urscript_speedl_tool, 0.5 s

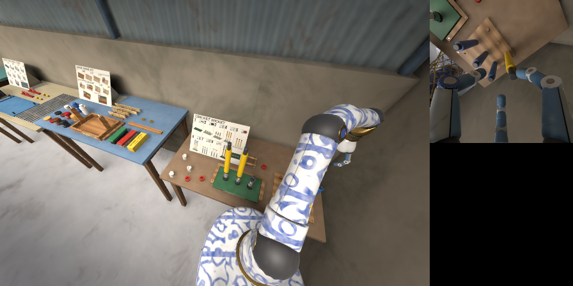R 571 587 422, -1 100 0, 100 1 -2, 61, tips 0 -39 147, 33 19 146, -33 19 146. Base. Camera 918, 0 75 66, 100 0 0

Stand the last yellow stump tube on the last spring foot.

speedl(in_tool([-0.003, 0.060, 0.046, 0.00, 0.00, 0.00]), a=5)
rq_move(146)
set_thumb([0.000, 0.000, 0.000])
set_index([0.000, 0.000, 0.000])
set_middle([0.000, 0.000, 0.000])
set_base([0.000, 0.000, 0.000])
